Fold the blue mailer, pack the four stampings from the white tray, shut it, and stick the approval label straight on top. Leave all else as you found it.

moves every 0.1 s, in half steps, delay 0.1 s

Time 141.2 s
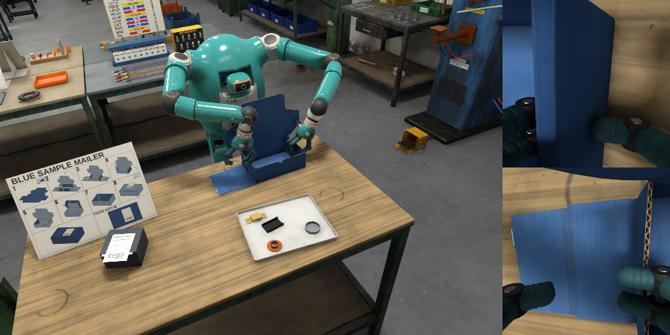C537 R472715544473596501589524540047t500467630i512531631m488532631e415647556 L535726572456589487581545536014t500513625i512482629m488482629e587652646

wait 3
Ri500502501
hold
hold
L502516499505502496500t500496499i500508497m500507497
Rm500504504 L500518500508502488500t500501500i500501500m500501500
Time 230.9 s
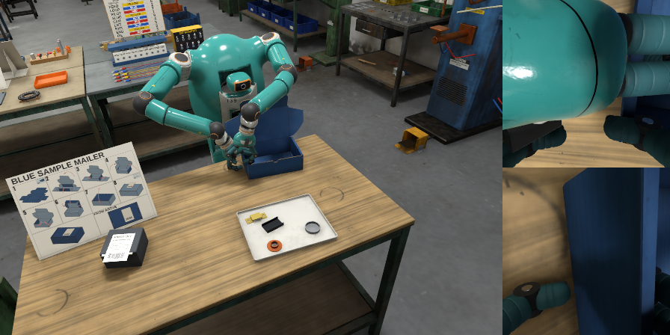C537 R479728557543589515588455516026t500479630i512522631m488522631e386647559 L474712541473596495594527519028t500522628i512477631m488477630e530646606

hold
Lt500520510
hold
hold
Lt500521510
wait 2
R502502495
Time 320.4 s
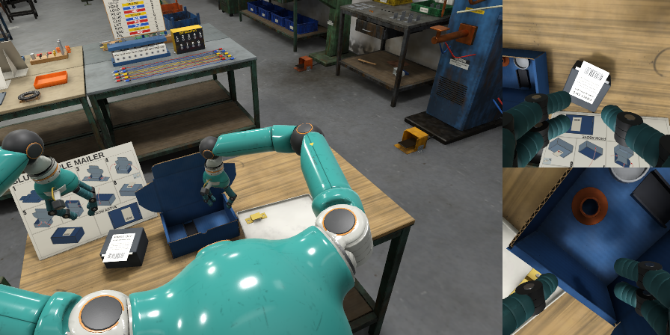C537 R463704473500600504411498545048t500467645i512532647m488532647e533630450 L382648409506598521408514463026t500522646i512479647m488479646e353611329

R610510518494584502500e593494492
R600522515494578502500e581500488
R566544509496550500500
R527556504497520499500
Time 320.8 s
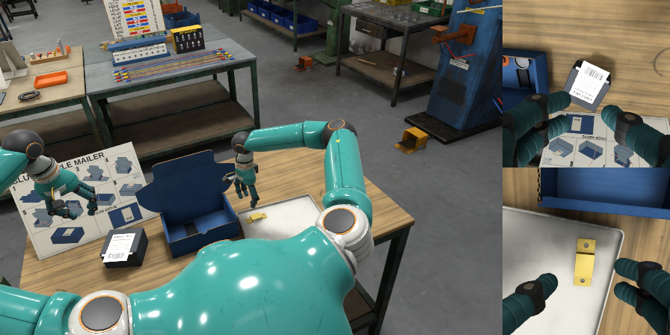C537 R487706476500600501455499589048t500467645i512532647m488532647e554628448 L383648409506598521408514462026t500522646i512479647m488479646e353611329

R505542502499506498500
hold
R500500500
hold
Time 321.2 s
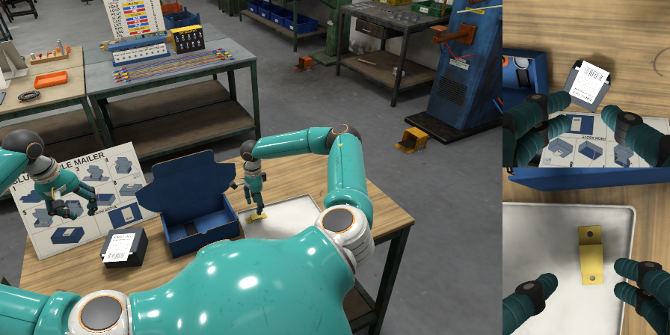C537 R490714477500600500463500593048t500467645i512532647m488532647e555632448 L382648409506598521408514462026t500522646i512479647m488479646e353611329

hold
hold
R501532502500498500500t500501500i500499500m500499500
R501560502500496500500t500505499i500496499m500496499
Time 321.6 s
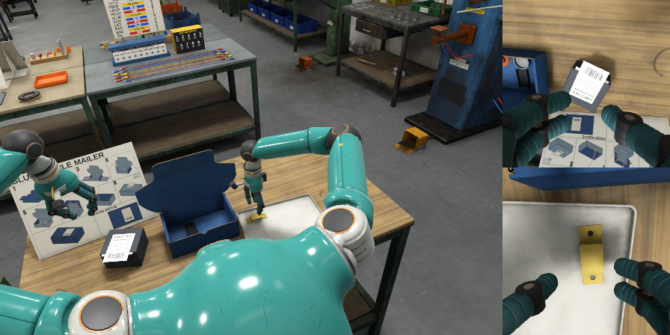C537 R490714477500600500463500593048t500467645i512532647m488532647e555632448 L382648409506598521408514462026t500522646i512479647m488479646e353611329

R500562500t500503500i500497500m500497500
R501544502t500504500i500497500m500497500
R500532500t500509499i500493499m500493499
R500522500t500502500i500498500m500498500
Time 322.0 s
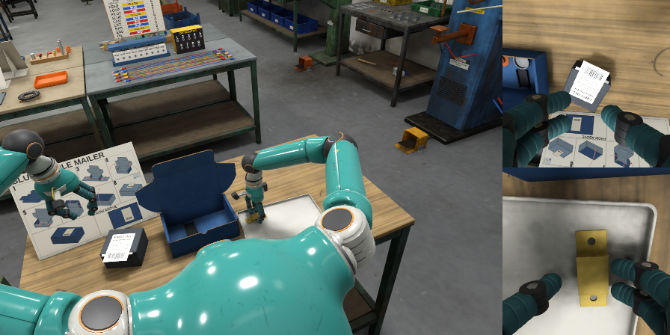C537 R491726477500600500462501592041t500471645i512529646m488529646e554639449 L382648409506598521408513462026t500522646i512479647m488479646e353611329

R500512500t500499500i500500501m500500501
Rt500496501i500503501m500503501
Rt500496501
Ri500504501m500504501
Rt500497501
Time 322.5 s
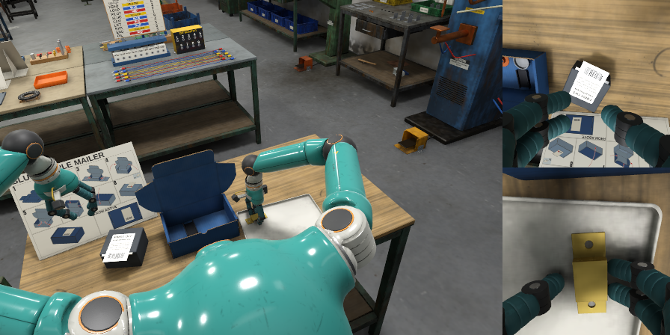C537 R490728477500600500462500592037t500472645i512526646m488526646e553641449 L382648409506598521408514462026t500522646i512479647m488479646e353611329

R502504499i500504501m500504501
R502502499t500497501i500504501m500504501
Rt500497501i500504501m500504501
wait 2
Rt500505500i500495500m500496500
Rt500506500m500495500
hold
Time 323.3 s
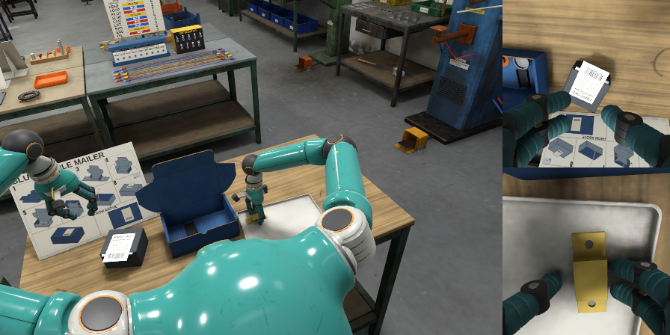C537 R490728477500600500462500592037t500473646i512526647m488527647e553640449 L382648409506598521408514462026t500522646i512479647m488479646e353611329

Rt500506500i500494500m500495500
Rt500506500i500494500m500495500
Rt500506500m500495500
Rt500506500i500494500m500495500
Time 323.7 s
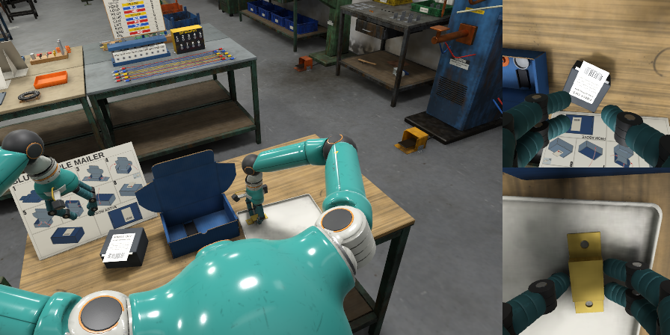C537 R491728477500600500462500592027t500478646i512521647m488522647e553640449 L382648409506598521408514462026t500522646i512479647m488479646e353611329

Rt500502500i500499500m500499500
Rt500507497i500495498m500495498
Rt500513495i500491497m500491497
Rt500517493i500487496m500488496
R500502500i500488496
hold
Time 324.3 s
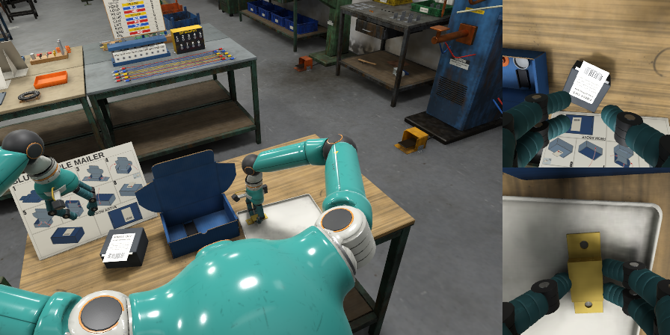C537 R490728477500600500462500592021t500481645i512519647m488519646e553640449 L382648409506598521408514462026t500522646i512479647m488479646e353611329

Rm500489496
R500500500
R500494500
R500484500
R500472500e504478500
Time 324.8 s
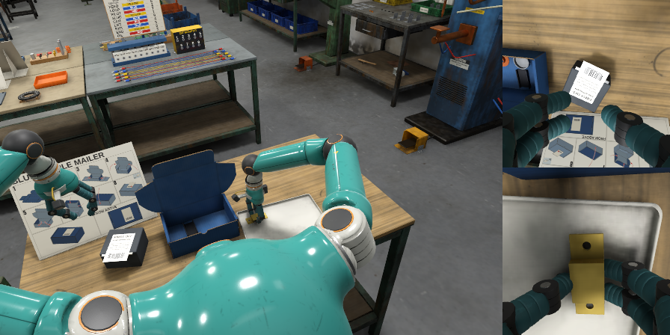C537 R491728477500600500462500592021t500481645i512518646m488519646e553640449 L382648409506598521408514462026t500522646i512479647m488479646e353611329

R500460500
R500448500
R500452500
R499478498
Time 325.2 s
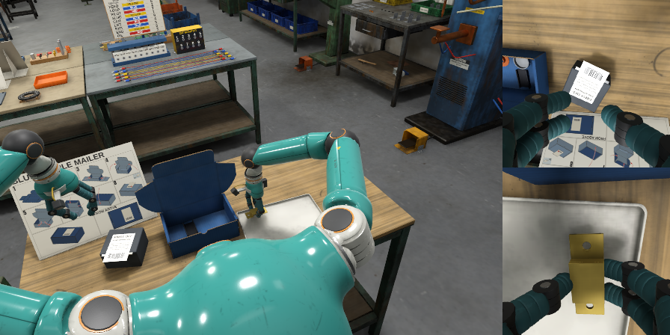C537 R491717477500600500462500592021t500481645i512518646m488519646e555634448 L382648409506598521408514462026t500522646i512479647m488479646e353611329

hold
hold
hold
R488456496500484500500
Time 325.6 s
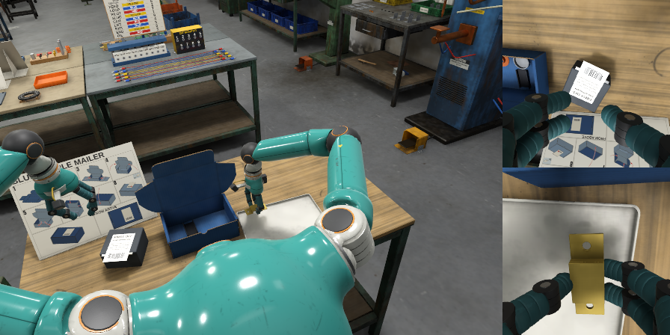C537 R490716477500600500462500592021t500481645i512518646m488519646e555634448 L382648409506598521408514462026t500522646i512479647m488479646e353612330

R471420492502466499500
R454436486504448499500e472468500
R441474480504432499500e455486506
R435492482504424499500e449498507
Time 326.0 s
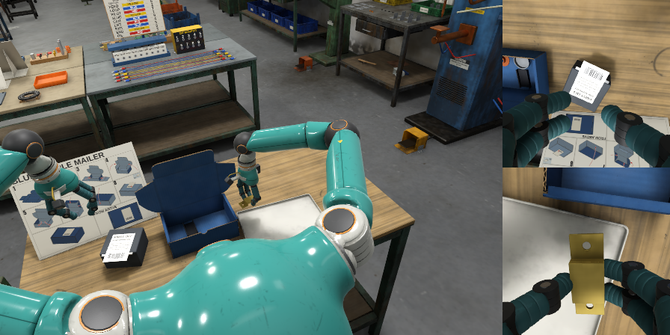C537 R485705475500600501441499580021t500481645i512518646m488519646e552628448 L383648409506598521408513462026t500522646i512479647m488479646e353611329

R433498487506424498500
R430494495506424498500
R426500498504424499500
R423498506504424499500
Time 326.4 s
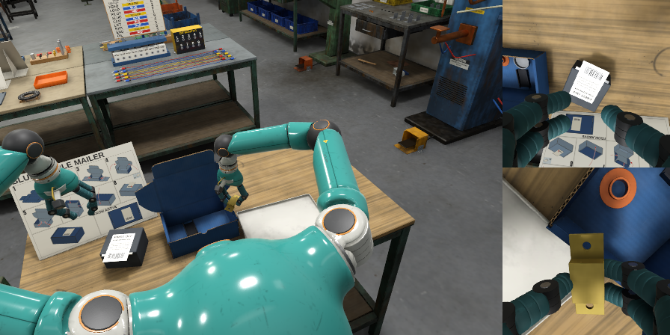C537 R470703473500600505406499534021t500481645i512518646m488519646e540629450 L383648409506598521408513462026t500522646i512479647m488479646e353611329

R423502512506426498500e428510496
R427526515504430499500e426522492
R435556514500438500500e429542489
R462580508497462499500
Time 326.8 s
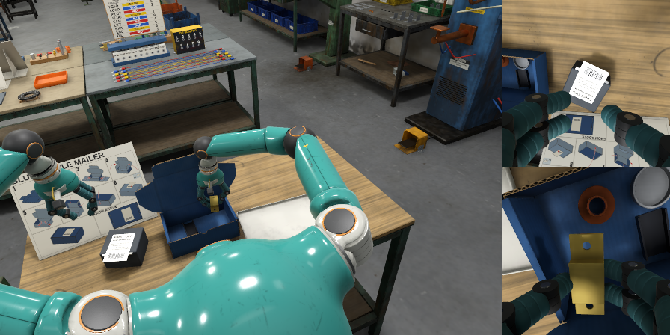C537 R453705475498600506402500479021t500481645i512518646m488519646e524633449 L382648409506598521408513462026t500522646i512479647m488479646e353612330

R489590504497486497500
R501578502
R500554500
R500536500
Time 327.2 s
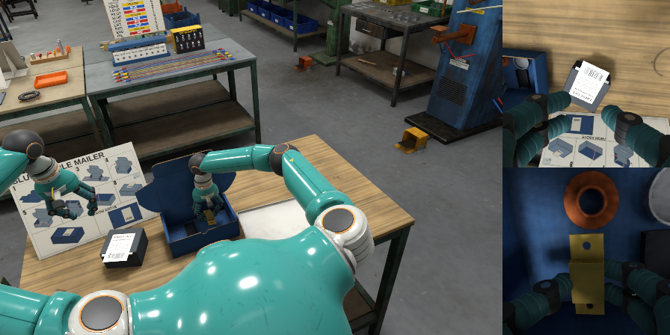C537 R448723476499600503408501462021t500481645i512518646m488519646e515645446 L382648409506598521408513462026t500522646i512479647m488479646e353612330

R500526500500500500500
R500514500
hold
hold
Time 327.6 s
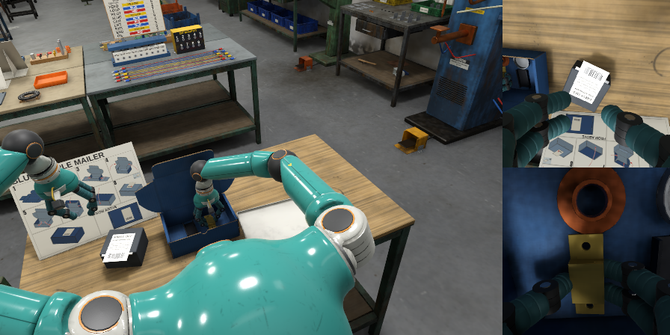C537 R448728476499600504408500462021t500481645i512518646m488519646e514648445 L383648409506598521408514462026t500522646i512479647m488479646e353611329

Rt500507498i500494499m500494499
R503500501500500500500i500495499
R503502501i500495499
R500506500t500505499i500494499m500495499
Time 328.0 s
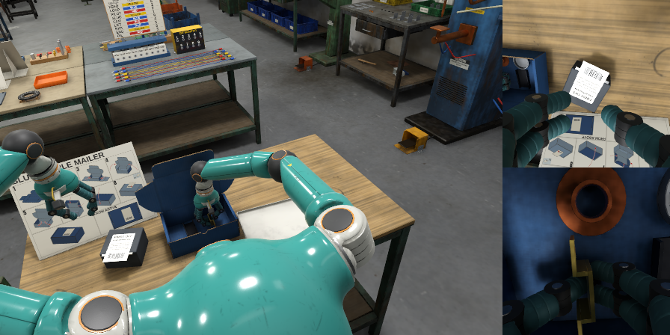C537 R448729476499600503408500462000t500493641i512510644m488510644e514649446 L382648409506598521408514462026t500522646i512479647m488479646e353612330

Rm500494498
Rt500506498
Rt500507497i500494499m500494498
hold
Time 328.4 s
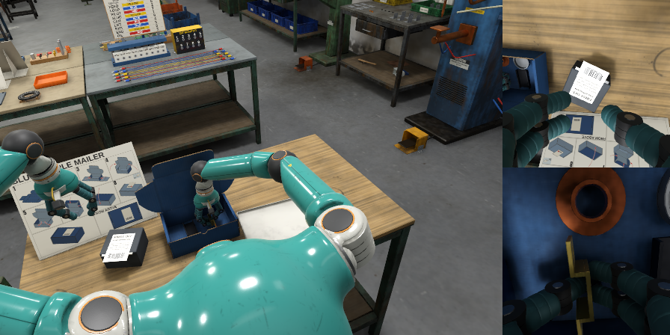C537 R448729476499600503408500462000t500493642i512508644m488509644e514649445 L382648409506598521408514462026t500522646i512479647m488479646e353611329

Rt500505498i500496499m500495498
Rt500502499i500499499m500498499
Rt500499500i500501500m500501500
R503506501t500498500i500502500m500503500
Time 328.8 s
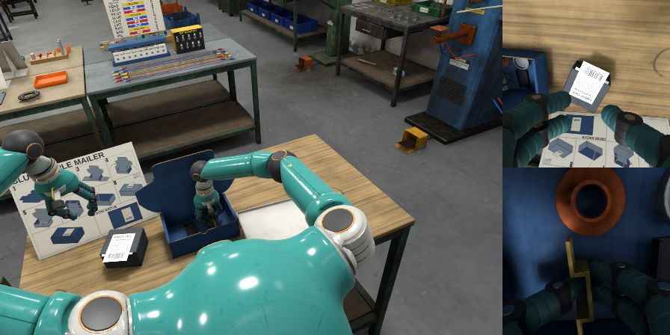C537 R447729476499600503408500462000t500493642i512508644m488509644e514649445 L382648409506598521408514462026t500522646i512479647m488479646e353612330

Rt500496500i500504500m500504500
Rt500495500i500505500m500505500
Rt500485503i500514503m500514502
Rt500481504i500518504m500517503
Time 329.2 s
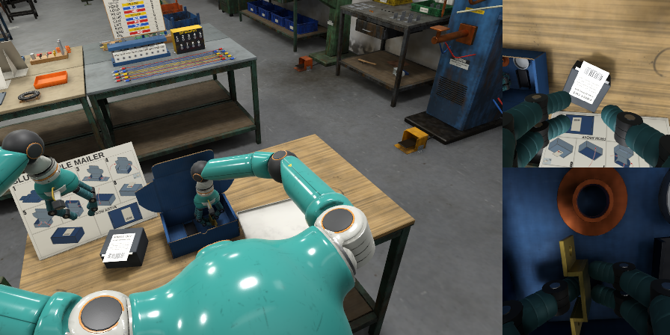C537 R448729476499600503408500462003t500491641i512510643m488511644e514649445 L383648409506598521408514462026t500522646i512479647m488479646e353612330

Rt500479504i500520504m500518503
Rt500481503i500518503m500515502
Rt500485503i500515503m500511502
Rt500493502i500507502m500503501
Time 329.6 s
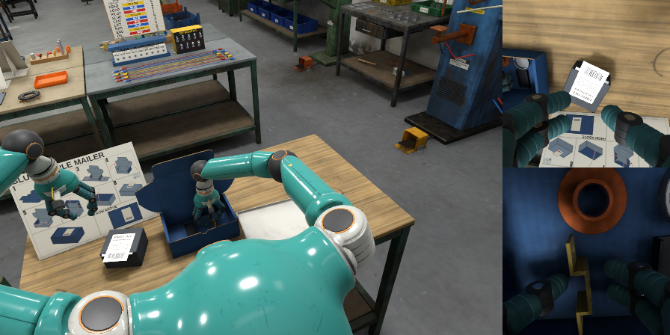C537 R448728476499600503408500462035t500474644i512524645m488527646e514648445 L383648409506598521408514462026t500522646i512479647m488479646e353611329

Rt500504500i500499501m500496500
Rt500512497i500492499m500490498
R502508499t500517496i500488498m500486497
R502490499t500515496
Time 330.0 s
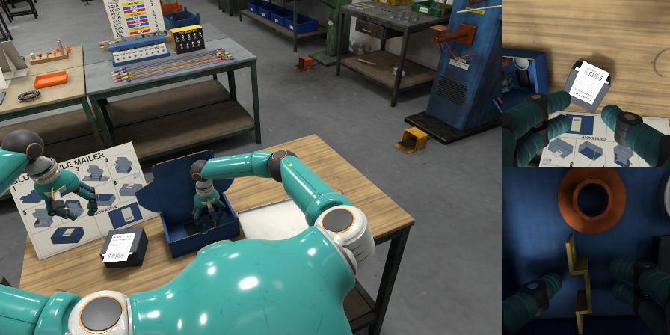C537 R448728476499600503408500462038t500472645i512527646m488528646e514648446 L383648409506598521408514462026t500522646i512479647m488479646e353612330

R504464499502500499500t500510497i500488498m500491498
R501426497503500503500t500490503i500505502m500505502e519448510
R509404496503500503500t500488504
R536396499501500504500
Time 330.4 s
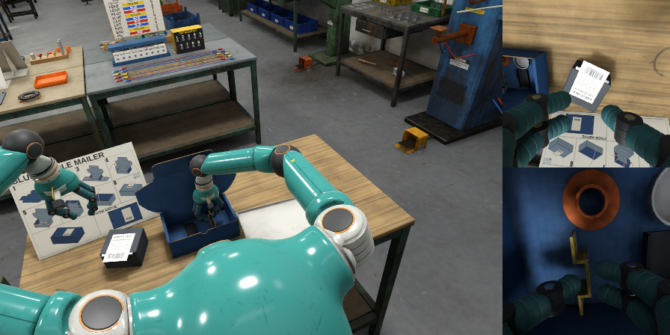C537 R448717476498600505408500462019t500482643i512518645m488519645e519639448 L383648409506598521408514463026t500522646i512479647m488479646e353611329

R559400503500500504500
R545438504
R515480501
hold
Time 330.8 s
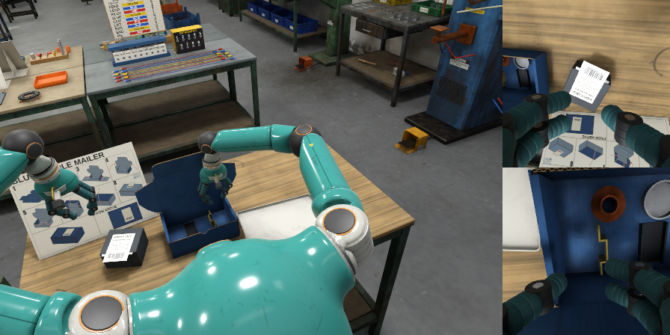C537 R457700476495600506408498462032t500475645i512524647m488524646e530631449 L383648409506598521408514463026t500522646i512479647m488479646e353611329

R498502501
R508496503
R554476507500500504500e558478501
R602452514497500508500e611466498
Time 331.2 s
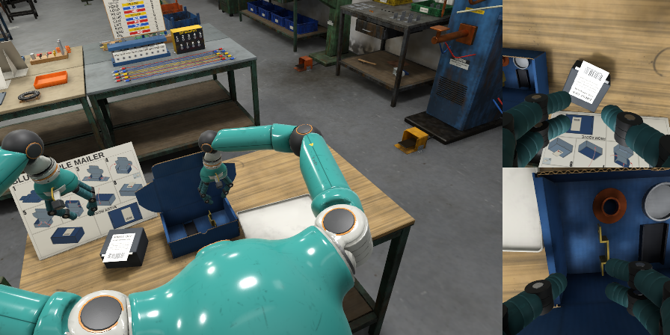C537 R457700476495600505408498462033t500475645i512524647m488524646e531631449 L382648409506598521408514462026t500522646i512479647m488479646e353611329

R625440519495504508500e626466488
R626440520494510507500e616472479
R611438532491528504500e588474477
R594442543485548501500e553478482
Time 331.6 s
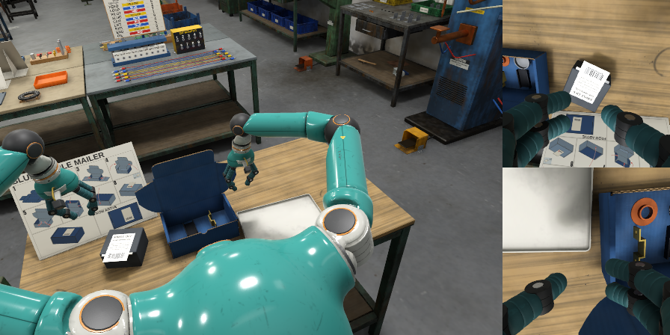C537 R482688480489599503407491465033t500475645i512524647m488524646e556624447 L383648409506598521408514463026t500522646i512479647m488479646e353611329

R574448549484562498500e524480489
R556454545485562495500e502482495
R532476526490538497500
hold
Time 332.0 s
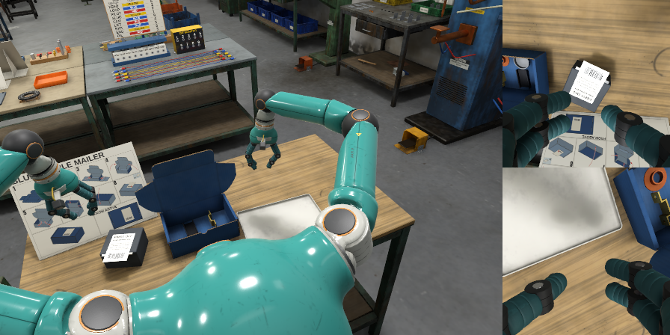C537 R499676489490599497401490508033t500475645i512524647m488524646e563619444 L383648409506598521408514462026t500522646i512479647m488479646e353612330

hold
hold
B504498500
B515494500
